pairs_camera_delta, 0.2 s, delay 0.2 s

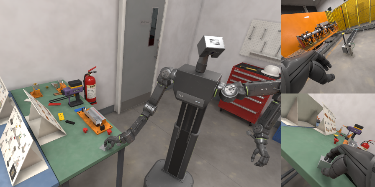R -242 391 1264, -47 83 29, -75 -55 36, 21, tips 12 23 104, 20 56 105, 5 57 105, -9 34 55, -18 33 50. L 678 409 1029, -43 87 24, -11 -31 94, 18, tips 12 -24 105, 17 -55 105, 3 -54 105, -10 -55 102, -23 -56 92. Base. Camera 1009, 10 -87 -49

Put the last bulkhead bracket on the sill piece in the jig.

R: position x=+0 y=+3 z=+2 rotation rx=-0.2 ry=+0.1 rz=-0.1 grip=-5 thumb thumb_x=+0 thumb_y=+5 thumb_z=+0 index index_x=+0 index_y=-5 index_z=+0 middle middle_x=+0 middle_y=-5 middle_z=+0 ring ring_x=+0 ring_y=+0 ring_z=+0 little little_x=+0 little_y=+0 little_z=+0 | L: position x=+0 y=-1 z=+1 rotation rx=-0.1 ry=+0.0 rz=+0.0 grip=+1 thumb thumb_x=+0 thumb_y=+0 thumb_z=+0 index index_x=+0 index_y=+0 index_z=+1 ring ring_x=+0 ring_y=+0 ring_z=+0 little little_x=+0 little_y=+0 little_z=+0 | base forward=+0 left=+0 turn_left=+0.0
